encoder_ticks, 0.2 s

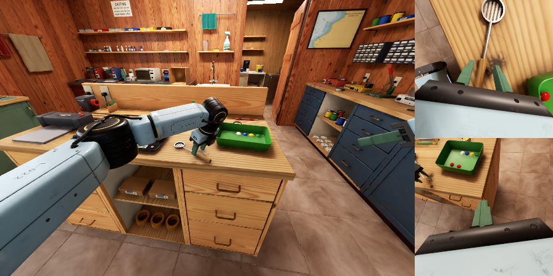R joints 50 69 -16 121 -98 84 18, 452 -333 201, 66 28 -70, 39 -92 -1, 0. L joints 88 10 -86 61 -114 100 106, 592 122 34, 19 33 -93, 84 -54 -2, 44. Torso joints 202. Camera 110 13 379, 86 12 -50, 14 -99 0
2611,2838,1871,3429,927,3006,2256,0,3053,2163,1073,2746,746,3191,3249,44,202

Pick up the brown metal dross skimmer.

2611,2838,1871,3429,928,3006,2256,0,3047,2162,1071,2744,743,3187,3255,44,202
